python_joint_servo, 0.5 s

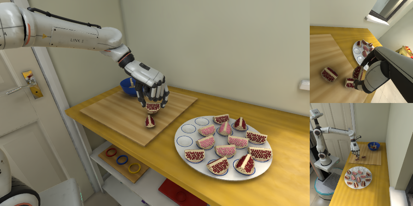R joints -32 2 103 -62 82 65, 558 168 121, -1 0 -100, 72 -69 -1, 37, tips 21 27 177, 21 106 178, 9 64 89, -14 60 80, -31 59 73. Torso joints 333. Base. Camera 282 -365 452, 41 77 -48, 86 -51 -9
arm.servo_j([-0.559, 0.039, 1.802, -1.076, 1.435, 1.127])
arm.gripper.move(0.037)
arm.move_thumb(0.021, 0.027, 0.177)
arm.move_index(0.021, 0.106, 0.178)
arm.move_middle(0.009, 0.064, 0.089)
arm.move_ring(-0.014, 0.060, 0.080)
arm.move_little(-0.031, 0.059, 0.073)
torso.move(0.333)
base.move(0.000, 0.000, 0.000)

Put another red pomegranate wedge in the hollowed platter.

arm.servo_j([-0.262, -0.114, 1.997, -0.787, 0.935, 0.705])
arm.gripper.move(0.022)
arm.move_thumb(0.022, 0.033, 0.176)
arm.move_index(0.022, 0.099, 0.177)
arm.move_middle(0.009, 0.063, 0.090)
